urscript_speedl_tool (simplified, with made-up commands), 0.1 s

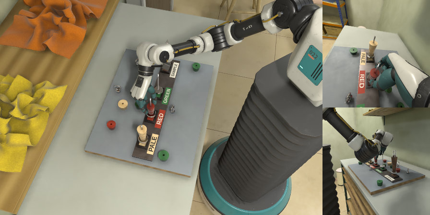R -45 1048 634, 30 93 -23, -62 0 -78, 24, tips 14 20 124, 15 74 126, 7 43 69, -10 42 60, -22 40 55. Base. Camera 1162, 0 86 52, 100 0 0

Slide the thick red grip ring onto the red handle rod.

speedl(in_tool([-0.025, 0.006, -0.032, -0.10, 0.00, 0.24]), a=5)
rq_move(192)
set_thumb([0.000, 0.000, 0.000])
set_index([0.000, 0.000, 0.000])
set_middle([0.000, 0.000, 0.000])
set_ring([0.000, 0.009, 0.011])
set_little([-0.007, 0.001, 0.015])
set_base([0.000, 0.000, 0.00])
